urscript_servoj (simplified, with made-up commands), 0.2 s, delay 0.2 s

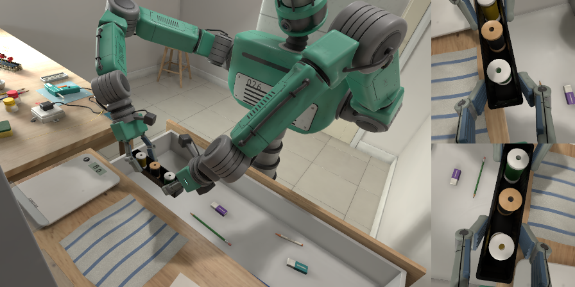R joints 111 40 60 100 -50 -48 129, 519 -144 233, -1 55 -84, 100 1 -1, 42. L joints 134 -11 19 92 51 -38 70, 519 -34 233, 0 -61 -80, -100 0 0, 42. Torso joints 235. Base. Camera 872 285 737, -68 -42 -60, -61 78 14
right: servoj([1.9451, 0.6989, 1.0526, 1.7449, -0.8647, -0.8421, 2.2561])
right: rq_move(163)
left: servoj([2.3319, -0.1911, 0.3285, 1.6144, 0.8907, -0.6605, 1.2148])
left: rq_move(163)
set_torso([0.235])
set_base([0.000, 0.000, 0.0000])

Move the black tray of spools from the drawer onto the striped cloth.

right: servoj([1.8170, 0.4588, 1.1391, 1.3172, -0.7655, -0.9590, 2.1162])
right: rq_move(175)
left: servoj([2.1629, -0.1742, 0.1773, 1.2623, 0.7887, -0.8780, 1.3011])
left: rq_move(174)
set_base([0.000, 0.000, 0.0002])
